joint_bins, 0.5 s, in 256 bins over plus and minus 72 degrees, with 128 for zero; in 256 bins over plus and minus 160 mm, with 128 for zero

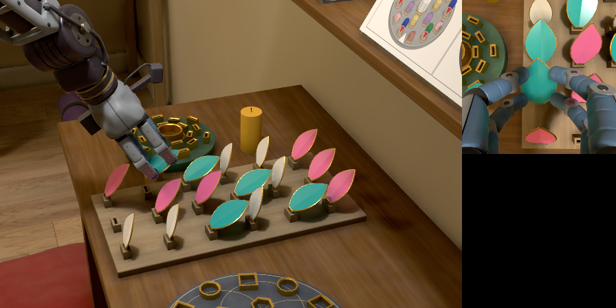R joints 62 15 121 -38 20 149, 527 -512 79, 2 -50 -87, -100 -3 -1, 22, tips 19 -18 146, 18 20 146, -18 21 146, -18 -22 147. Torso joints 198. Base. Camera -421 -296 678, 80 -29 -52, -34 -94 0

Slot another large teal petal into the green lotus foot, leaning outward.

125 136 105 165 145 52 14 128 128 128 128 128 128 128 128 129 128 128 128 128 128 128 128
